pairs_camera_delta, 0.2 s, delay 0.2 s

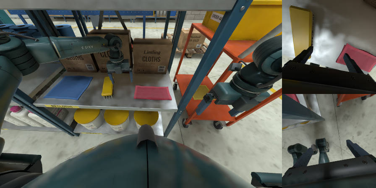R 270 64 338, 0 67 74, 100 3 -3, 110. L -111 -80 558, 5 68 73, 99 -11 4, 100. Camera 1004, 0 -67 -74

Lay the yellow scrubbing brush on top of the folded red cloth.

R: position x=+0 y=+0 z=+0 | L: position x=-84 y=-13 z=-2 rotation rx=-1.9 ry=-3.5 rz=+0.5
